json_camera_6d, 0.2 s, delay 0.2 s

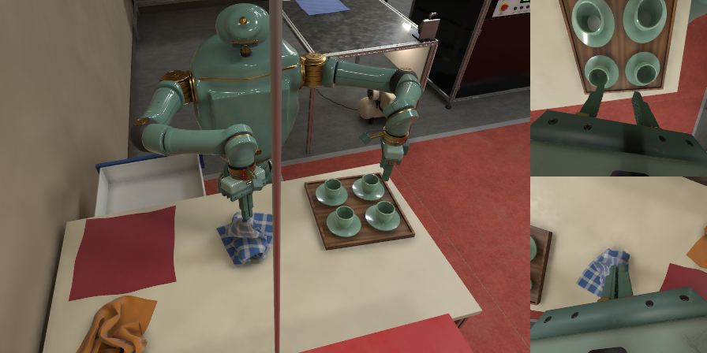R -48 99 1006, 7 87 49, -76 37 -54, 2. L 368 -18 1150, 2 72 69, 14 -69 71, 50. Base. Camera 1774, -2 -72 -69
{"right": {"position": [-0.048, 0.099, 1.006], "rotation": [0.647, 0.339, -0.683, -0.759, 0.366, -0.538], "gripper": 0.002}, "left": {"position": [0.368, -0.018, 1.150], "rotation": [-0.990, -0.087, 0.114, 0.143, -0.688, 0.711], "gripper": 0.050}, "base": [0.000, 0.000, 0.000]}

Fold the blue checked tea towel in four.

{"right": {"position": [-0.038, 0.145, 0.975], "rotation": [0.747, 0.204, -0.633, -0.658, 0.365, -0.659], "gripper": 0.006}, "left": {"position": [0.368, -0.018, 1.150], "rotation": [-0.990, -0.088, 0.114, 0.143, -0.688, 0.711], "gripper": 0.050}, "base": [0.000, 0.000, 0.000]}
